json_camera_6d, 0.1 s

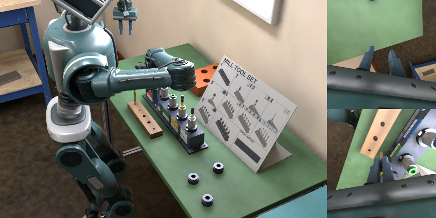R -28 -37 1758, 0 79 61, 35 -57 74, 7. L -184 -379 2101, -1 79 61, -100 -6 7, 34. Base. Camera 2014, 0 -79 -61
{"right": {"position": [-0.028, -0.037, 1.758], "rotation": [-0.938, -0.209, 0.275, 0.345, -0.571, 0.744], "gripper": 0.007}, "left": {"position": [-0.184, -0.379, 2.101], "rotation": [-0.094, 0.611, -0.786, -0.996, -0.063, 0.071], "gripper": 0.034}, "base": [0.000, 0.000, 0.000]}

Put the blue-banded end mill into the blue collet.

{"right": {"position": [-0.017, -0.081, 1.773], "rotation": [-0.939, -0.209, 0.274, 0.345, -0.574, 0.743], "gripper": 0.000}, "left": {"position": [-0.184, -0.379, 2.101], "rotation": [-0.094, 0.609, -0.788, -0.996, -0.063, 0.070], "gripper": 0.034}, "base": [0.000, 0.000, 0.000]}
